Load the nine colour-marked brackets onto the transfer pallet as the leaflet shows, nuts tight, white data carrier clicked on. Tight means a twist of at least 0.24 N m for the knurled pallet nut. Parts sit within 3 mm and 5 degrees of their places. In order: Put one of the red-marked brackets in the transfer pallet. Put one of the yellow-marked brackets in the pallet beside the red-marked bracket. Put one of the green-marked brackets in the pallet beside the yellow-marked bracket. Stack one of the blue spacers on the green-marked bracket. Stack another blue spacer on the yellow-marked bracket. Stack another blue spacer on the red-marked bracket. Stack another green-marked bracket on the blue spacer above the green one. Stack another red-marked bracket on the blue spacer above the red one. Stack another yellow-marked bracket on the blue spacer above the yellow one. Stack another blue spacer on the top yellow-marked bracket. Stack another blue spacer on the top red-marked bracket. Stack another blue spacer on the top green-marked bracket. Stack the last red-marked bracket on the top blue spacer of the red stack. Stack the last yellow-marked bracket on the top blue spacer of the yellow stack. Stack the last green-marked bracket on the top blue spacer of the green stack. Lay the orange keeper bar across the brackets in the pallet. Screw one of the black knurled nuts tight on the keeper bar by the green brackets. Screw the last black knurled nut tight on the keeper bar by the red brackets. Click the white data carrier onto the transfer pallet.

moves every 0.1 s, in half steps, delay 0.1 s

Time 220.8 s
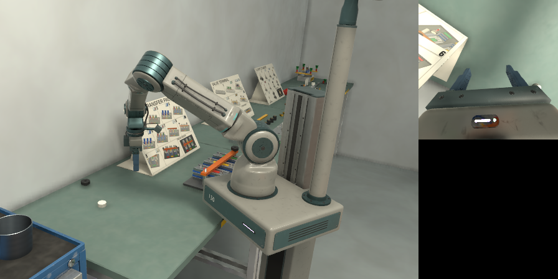C520 R432656597500600503528503404081e462552526

R385516465501460503500
R386516467499460502500
R391518470500462500500
R399522471500464500500
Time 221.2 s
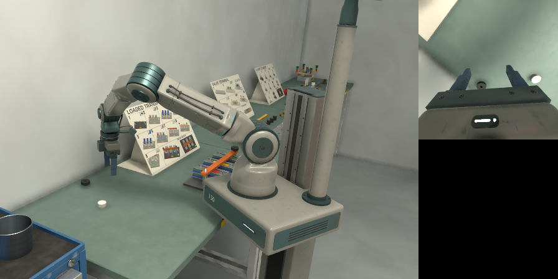C520 R411659591498600503551504414081e458559526

R421524478501472503500
R446526484501482503500
R471520492499492502500
hold
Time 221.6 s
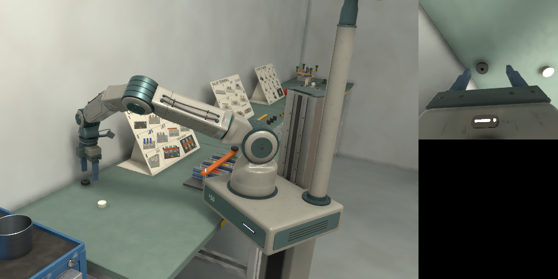C520 R394664586498600503568504426081e454568529

hold
hold
hold
R499514497502500501500
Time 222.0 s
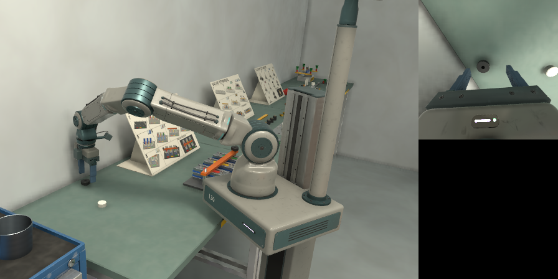C520 R393665585497600503568504427081e454570530

R500528496
R502538496
R500534500
R502524501e496516498
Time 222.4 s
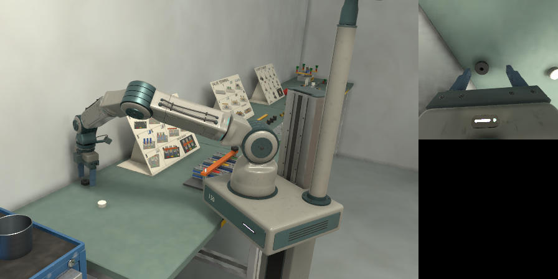C520 R393671585497600504568505427081e453573530

R500512500500500500460e497512497
R501504498500500500460
R500500500500500500460
R500500500500500500460
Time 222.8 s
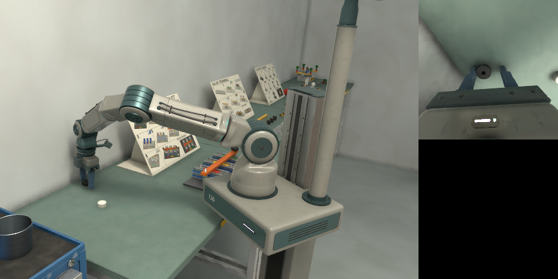C520 R393673585497600504568505427042e452575529

R500498500500500500464
hold
R502496501500498500500
R510482502500494500500
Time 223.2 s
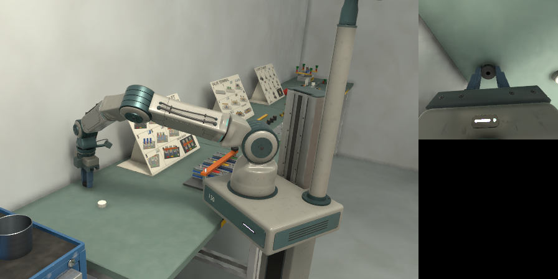C520 R393673585497600503568505427031e452575529

R525464502500488500500
R554452505500470500500
R581454508498450499500
R600462509498438499500
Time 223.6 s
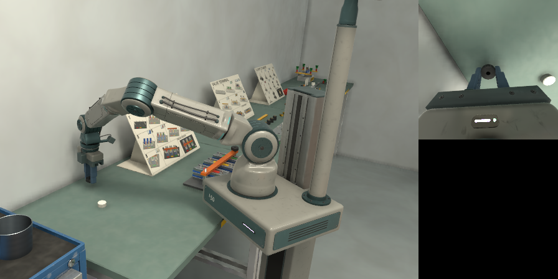C520 R398667585496600503575505435030e455567528

R608470511499434497500
R613474510499432497500
R612476512499432497500e548424525
R612478512499432497500e551430528
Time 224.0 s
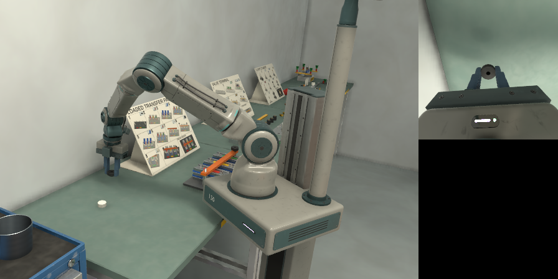C520 R419661587496600501596504474030e464548531

R611480510500432496500e555432534
R611478510502432496500e560434538
R612478512501432498500e564438540
R612478512499432497500
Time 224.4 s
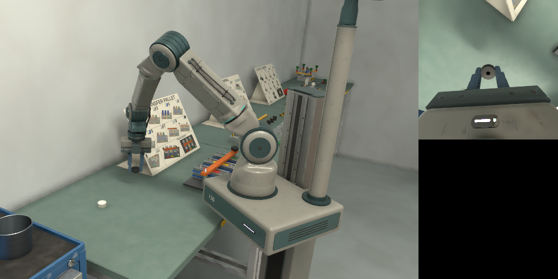C520 R441656589497600500598503521030e475534538

R612478512499432497500
R610478511501432498500
R612478512501432498500
R612478512501432498500
